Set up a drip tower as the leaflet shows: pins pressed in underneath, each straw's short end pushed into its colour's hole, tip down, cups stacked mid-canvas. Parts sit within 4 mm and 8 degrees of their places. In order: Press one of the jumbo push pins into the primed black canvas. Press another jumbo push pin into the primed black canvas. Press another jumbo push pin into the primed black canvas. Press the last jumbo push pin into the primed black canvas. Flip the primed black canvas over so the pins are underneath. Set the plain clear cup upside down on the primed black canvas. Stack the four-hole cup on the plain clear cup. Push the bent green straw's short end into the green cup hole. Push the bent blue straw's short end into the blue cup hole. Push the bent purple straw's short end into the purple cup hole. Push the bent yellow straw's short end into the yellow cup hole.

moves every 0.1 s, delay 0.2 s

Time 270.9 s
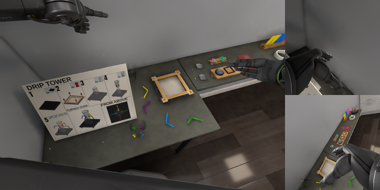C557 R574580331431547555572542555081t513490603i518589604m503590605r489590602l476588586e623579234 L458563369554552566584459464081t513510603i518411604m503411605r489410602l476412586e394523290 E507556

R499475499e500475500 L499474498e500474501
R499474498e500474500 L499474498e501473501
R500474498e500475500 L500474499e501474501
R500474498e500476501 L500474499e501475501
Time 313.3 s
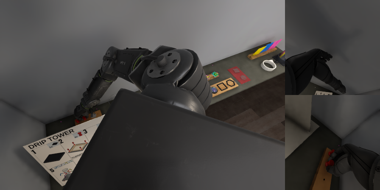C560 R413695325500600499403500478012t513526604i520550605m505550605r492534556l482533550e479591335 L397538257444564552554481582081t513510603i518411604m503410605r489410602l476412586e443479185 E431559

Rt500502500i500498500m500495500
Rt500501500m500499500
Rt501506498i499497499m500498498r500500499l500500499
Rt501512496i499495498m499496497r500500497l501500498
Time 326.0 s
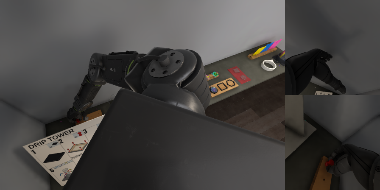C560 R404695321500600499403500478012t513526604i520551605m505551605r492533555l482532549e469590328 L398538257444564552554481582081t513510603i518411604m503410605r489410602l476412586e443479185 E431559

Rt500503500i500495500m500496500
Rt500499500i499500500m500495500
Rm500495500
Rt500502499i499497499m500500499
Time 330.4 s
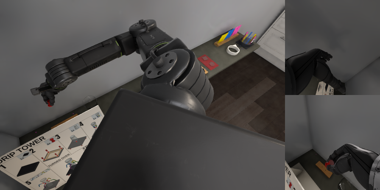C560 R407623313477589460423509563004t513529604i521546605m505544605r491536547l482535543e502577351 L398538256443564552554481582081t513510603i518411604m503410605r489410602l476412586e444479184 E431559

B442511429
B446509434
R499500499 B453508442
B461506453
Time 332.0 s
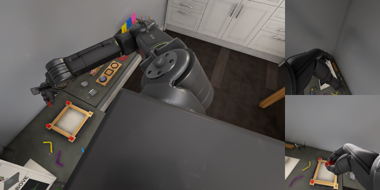C560 R407623314477589460423509564004t513529604i521547606m505545604r491536547l482535543e502577352 L398538257443564552554481582081t513510603i518411604m503410605r489410602l476412586e443479185 E431559

B499455466
B499463473
B500473480
B500484488
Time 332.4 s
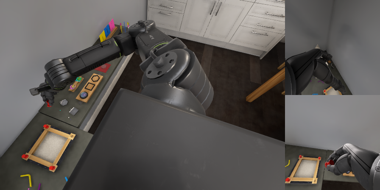C560 R406623313478589460423509563004t513529604i521547606m505545604r491536547l482535543e501577351 L397538256444565551554481582081t513510603i518411604m503410605r489410602l476412586e443479184 E431559

hold
hold
hold
hold
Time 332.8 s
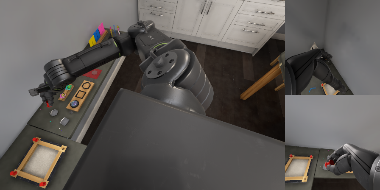C560 R406623312477589460423509563004t513529604i521547606m505545604r491536547l482535543e500578350 L397538256443564551554481582081t513510603i518411604m503410605r489410602l476412586e442479182 E431559

hold
hold
hold
hold
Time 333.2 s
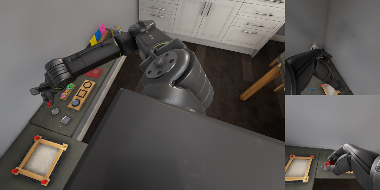C560 R407623314478589460423509564004t513529604i521547606m505545604r491536547l482535543e502577353 L397538257444564552554481582081t513510603i518411604m503410605r489410602l476412586e444479186 E431559

hold
hold
hold
hold
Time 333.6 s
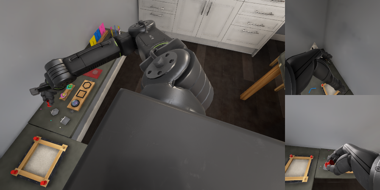C560 R406623314478589460423509563004t513529604i521547606m505545604r491536547l482535543e501577352 L397538257444564552554481582081t513510603i518411604m503410605r489410602l476412586e443479185 E431559

R501500499 L502501499
R501505499e499506500 L501505499e499506500
R500512498e499514500 L500513498e499514500
R500521498e499522500 L500521498e499522501
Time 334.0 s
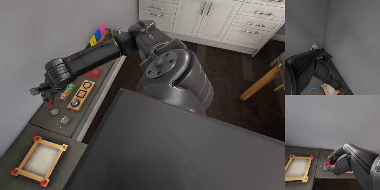C560 R406623314477589460423509563004t513529604i521547606m505545604r491536547l482535543e501577352 L397538257444564552554481582081t513510603i518411604m503410605r489410602l476412586e443479185 E431559

R500528498e499527499 L500528498e498526502
R501530499t502508498e500528499 L501530498e498527502
R501528499e500527499 L501528498e498527501
R501526499e500527499 L501527498e499526501
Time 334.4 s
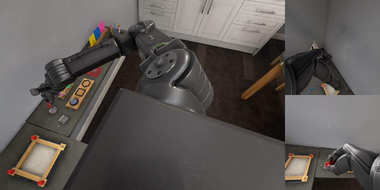C560 R406624314478589460423509563004t513529604i521547606m505545604r491536547l482535543e501578352 L397539257444564552554481582081t513510603i518411604m503410605r489410602l476412586e443479186 E431559

R501525499e499526500 L501525498e499526501
R501525498e499526500 L501525498e499526501
R501524498e499525500 L501524498e499526500
R501524499e499525500 L501524498e499526500
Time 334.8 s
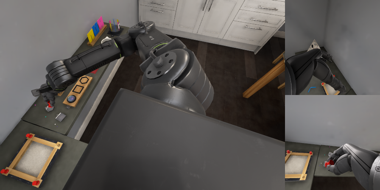C560 R406625314477589460423509563004t513529604i521547606m505545604r491536547l482535543e501578352 L397540257444564552554481582081t513510603i518411604m503410605r489410602l476412586e443479186 E431559

R501523499e499525500 L501523498e499526500
R501519499e499524501 L501519498e501525499
R500512499e499517501 L501512498e501519499
hold
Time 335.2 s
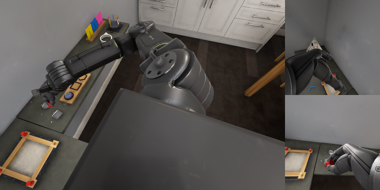C560 R406625314478589460423509563004t513529604i521547606m505545604r491536547l482535543e501578352 L397540257444564552554481582081t513510603i518411604m503410605r489410602l476412586e443479186 E431559

hold
R501499498
hold
hold
hold
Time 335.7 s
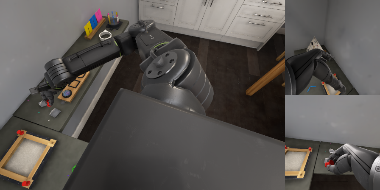C560 R406623314477589460423509563004t513529604i521547606m505545604r491536547l482535543e501577352 L397538257444564552554481582081t513510603i518411604m503410605r489410602l476412586e443479185 E431559

E507499
E527497
E555495
E587492
E615490
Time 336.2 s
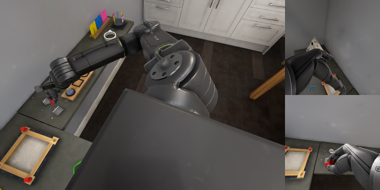C559 R411623319475589462427509568004t513529604i521547606m505545604r491536547l482535543e508577352 L399538263447564555559481579081t513510603i518411604m503410605r489410602l476412586e440479188 E435559

E638488
E653486
E659486
E656486
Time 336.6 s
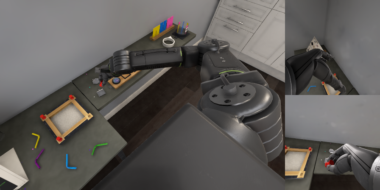C557 R464624350460589478469509595004t513529604i521547606m505545604r491536547l482535543e565578332 L426539306480564574589481541081t513510603i518411604m503410605r489410602l476412586e427480221 E463556

E644487
E624489
L499500499 E597491
E564494
